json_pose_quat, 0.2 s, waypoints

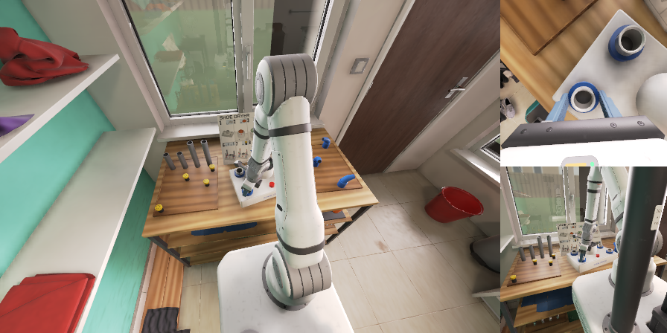R 457 54 87, 14 18 -97, 79 -61 0, 56. Base. Head -12 49. Camera 0 134 790, 65 -13 -75, -20 -98 0
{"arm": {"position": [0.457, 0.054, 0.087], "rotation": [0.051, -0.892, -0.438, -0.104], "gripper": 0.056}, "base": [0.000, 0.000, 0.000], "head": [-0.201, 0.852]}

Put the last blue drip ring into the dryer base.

{"arm": {"position": [0.457, 0.054, 0.086], "gripper": 0.071}}
